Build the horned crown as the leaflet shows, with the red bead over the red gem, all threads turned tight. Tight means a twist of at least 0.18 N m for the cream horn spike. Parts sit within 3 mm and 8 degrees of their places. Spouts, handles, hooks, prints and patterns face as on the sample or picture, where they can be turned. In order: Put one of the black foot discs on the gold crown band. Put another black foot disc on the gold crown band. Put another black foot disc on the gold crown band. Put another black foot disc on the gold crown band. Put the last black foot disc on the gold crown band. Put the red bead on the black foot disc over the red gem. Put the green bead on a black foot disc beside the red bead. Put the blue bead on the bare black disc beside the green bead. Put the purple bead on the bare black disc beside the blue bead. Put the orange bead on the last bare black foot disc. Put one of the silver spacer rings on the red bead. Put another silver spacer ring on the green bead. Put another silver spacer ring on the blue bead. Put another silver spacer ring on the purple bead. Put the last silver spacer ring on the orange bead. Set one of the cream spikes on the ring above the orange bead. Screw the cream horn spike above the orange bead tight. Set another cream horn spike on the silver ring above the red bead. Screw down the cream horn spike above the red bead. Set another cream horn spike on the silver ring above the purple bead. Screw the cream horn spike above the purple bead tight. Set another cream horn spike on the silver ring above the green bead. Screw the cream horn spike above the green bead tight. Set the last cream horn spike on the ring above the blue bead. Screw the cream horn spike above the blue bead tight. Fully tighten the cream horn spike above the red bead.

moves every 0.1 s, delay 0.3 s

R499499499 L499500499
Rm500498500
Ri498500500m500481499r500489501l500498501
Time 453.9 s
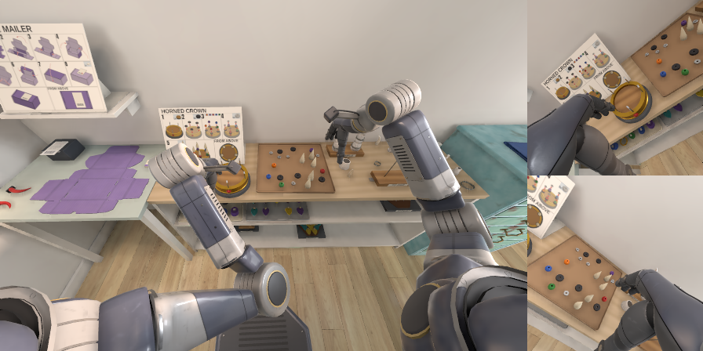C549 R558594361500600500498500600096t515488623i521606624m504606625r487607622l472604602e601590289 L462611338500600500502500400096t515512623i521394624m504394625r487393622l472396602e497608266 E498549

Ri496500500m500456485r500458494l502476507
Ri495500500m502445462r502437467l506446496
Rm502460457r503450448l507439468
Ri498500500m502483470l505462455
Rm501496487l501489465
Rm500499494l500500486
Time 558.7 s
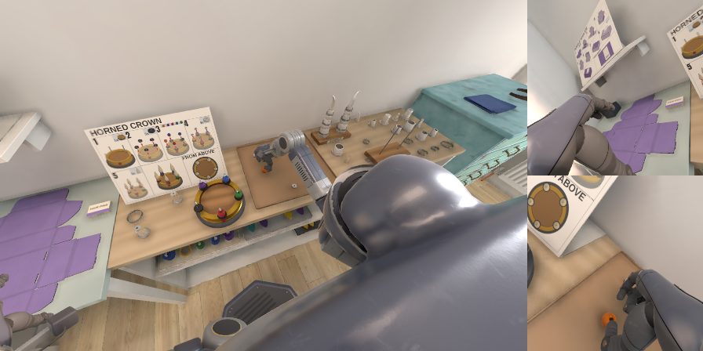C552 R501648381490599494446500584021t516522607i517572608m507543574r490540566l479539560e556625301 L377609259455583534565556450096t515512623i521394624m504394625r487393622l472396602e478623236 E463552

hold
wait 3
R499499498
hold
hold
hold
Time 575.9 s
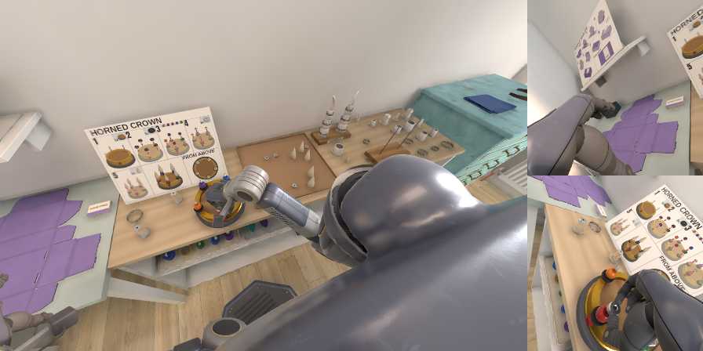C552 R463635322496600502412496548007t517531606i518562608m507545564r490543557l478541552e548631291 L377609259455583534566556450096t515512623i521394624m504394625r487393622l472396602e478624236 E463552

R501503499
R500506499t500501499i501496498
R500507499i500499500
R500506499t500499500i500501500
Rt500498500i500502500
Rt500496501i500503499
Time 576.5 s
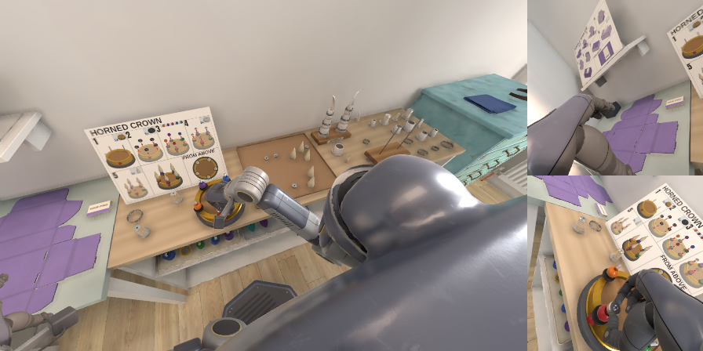C552 R463636322496600502412496548008t517531606i518562608m507545564r490543557l478541552e548631289 L377609259455583534566556450096t515512623i521394624m504394625r487393622l472396602e478624236 E463552

R501500499t500496501i500503499
Rt499498500i499503500m500500501r500500501l500500501
Rt500499499m500499505r500500503
R500498500m500500506r500500504l501497503
R500493500m500500506r500498506l501497503
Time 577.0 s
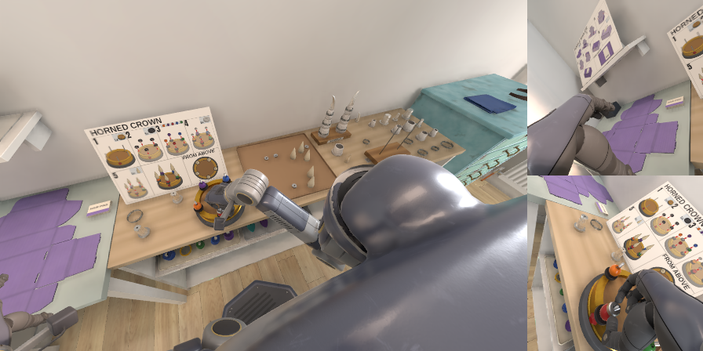C552 R463638322496600502412496548013t518527607i518566607m507545564r490543557l478541552e548632286 L377609259455583534566556450096t515512623i521394624m504394625r487393622l472396602e478624236 E463552

R501486500m500500505l501498503
R503474503r500498503
R506466509500501500500t500498501i500502500r500500502l500500502
R512479523500504500500r500500502
R519498537500507500500e511495505
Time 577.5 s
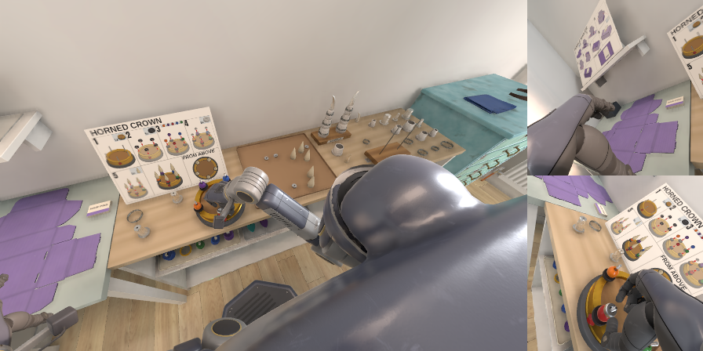C552 R463635322496600502412496548015t517526606i517567608m507544572r490541564l479538556e548631290 L377609259455583534566556450096t515512623i521394624m504394625r487393622l472396602e478624236 E463552

R523509544500508500500l500501501
R523511545500507500500
R523512545500507500500m500500501l500501501
R523512545500507500500
R522512544501508500500e510495504
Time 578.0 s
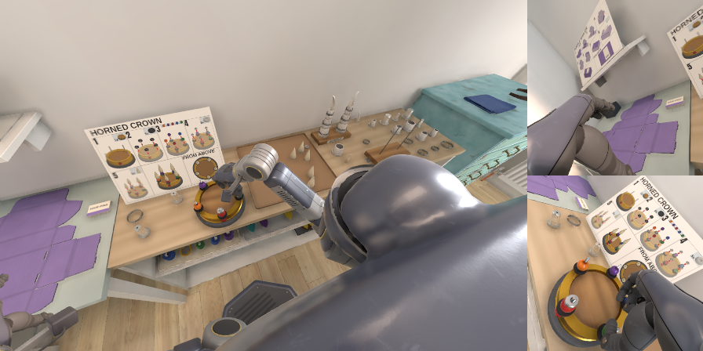C552 R471628337497600502417496555017t517524607i517569608m507544574r490540566l479538558e551627300 L377609259455583534566556450096t515512623i521394624m504394625r487393622l472396602e478624236 E463552

R522511544501508500500
R523511544501507500500
R523512543500507500500
R522512544500508500500
R522511544501508500500
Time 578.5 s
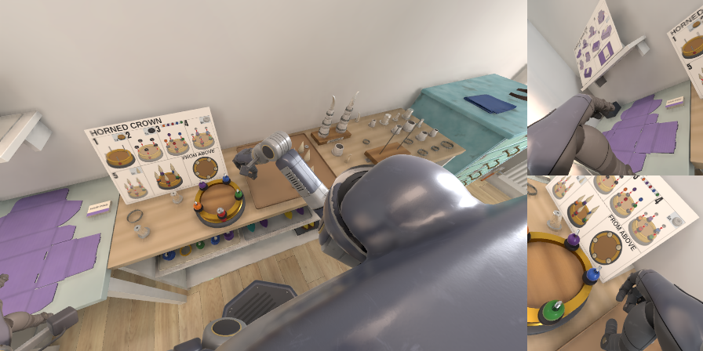C552 R484635362497600503425496566018t517524607i517569608m507544575r490540566l479539559e556625301 L377609259455583534566556450096t515512623i521394624m504394625r487393622l472396602e478624236 E463552

R522511544501507500500
R522512543501507500500e505488517
R520514539501507500500
R517517533501506500500
R511517520501504500500
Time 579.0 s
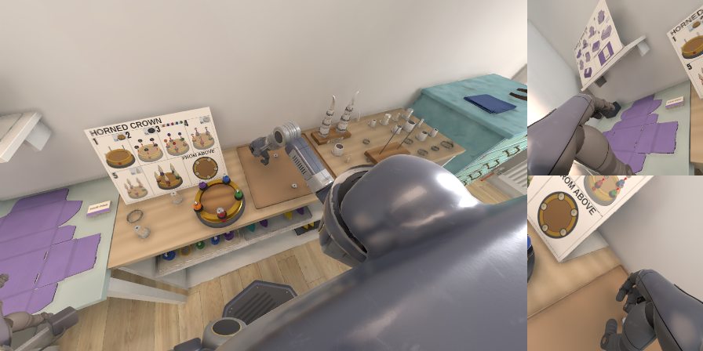C552 R497642386497600502435496576018t517524607i517569608m507544575r490540566l479539559e558620308 L377609259455583534566556450096t515512623i521394624m504394625r487393622l472396602e478624236 E463552

R504514508
R500507501
hold
R500500498
hold
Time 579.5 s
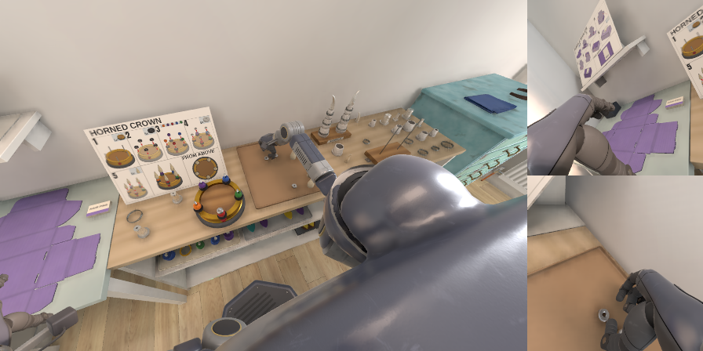C552 R505651401497600503442496581018t517524607i517569608m507544575r490540566l479539559e558617313 L377609259455583534566556450096t515512623i521394624m504394625r487393622l472396602e478624236 E463552

hold
hold
R499498498
hold
hold
hold
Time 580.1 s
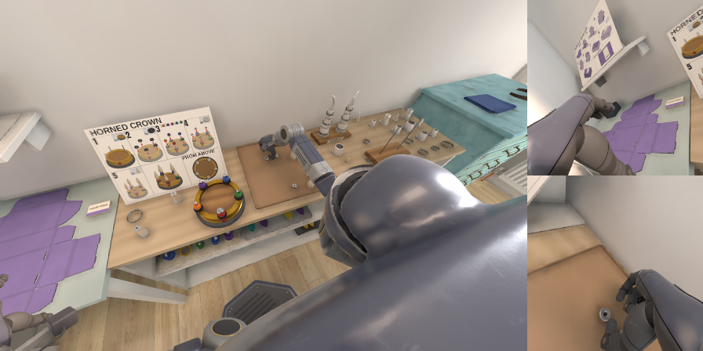C552 R505651401497600504442496581018t517524607i517569608m507544575r490540566l479539559e558617312 L377609259455583534566556450096t515512623i521394624m504394625r487393622l472396602e478624236 E463552

R500503499
R500509499
R500513499
R500514499t500505500i500496500
R500512499i500495500
R500509499i500495500
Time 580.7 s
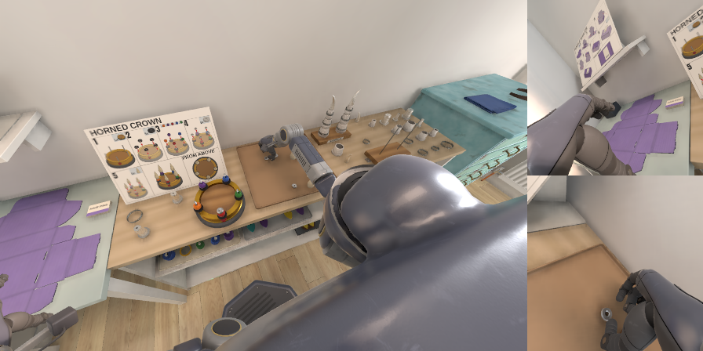C552 R505653401497600503442496581018t517524607i517569608m507544575r490540566l479539559e558618312 L377609259455583534566556450096t515512623i521394624m504394625r487393622l472396602e478624236 E463552

Rt500502500i501495500
Ri501495500
Rt500502500i501495500
Rt500500499i500498499m500500499r500500499
Rt500502498i500497498m500500497r500500497l500501498
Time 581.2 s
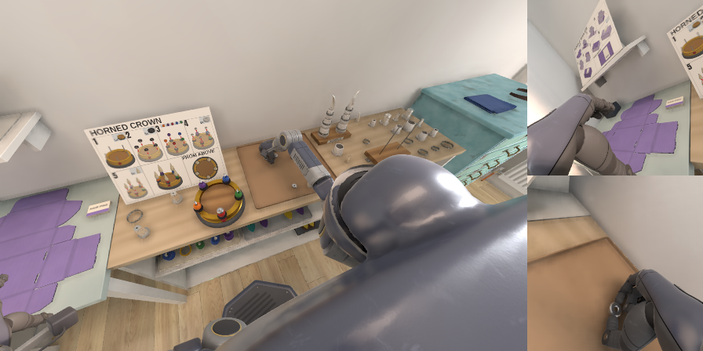C552 R505659401497600503442496581010t517529607i518564608m507544575r490540566l479539559e557619311 L377609259455583534566556450096t515512623i521394624m504394625r487393622l472396602e478624236 E463552

Rl501500497
Rt501505498i501496498m500500497r500500497l501500497
R500494498m500500497r500500497l501501498
R500487498i501495498m500500497l500500498
R500474499t500503499m500500497r500500497l500500498
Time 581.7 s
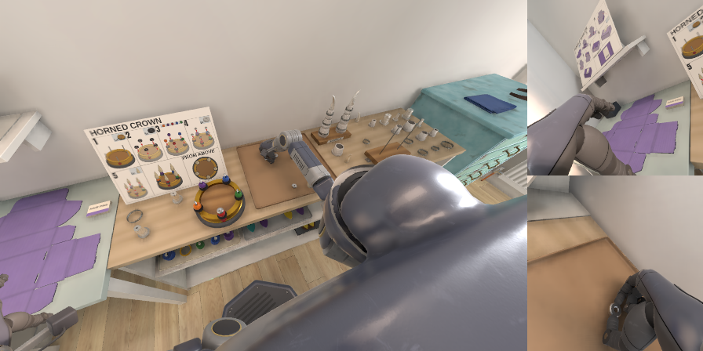C552 R505659401498600503442496581008t517529606i518561608m507544572r490540564l479539557e557619311 L377609259455583534566556450096t515512623i521394624m504394625r487393622l472396602e478624236 E463552

R499464498e507489511
R497457492m500500497r499501498l500501498
R494456484500499500500
R487466471500496500500
R482478460499494500500m500500498r500501499l500501499
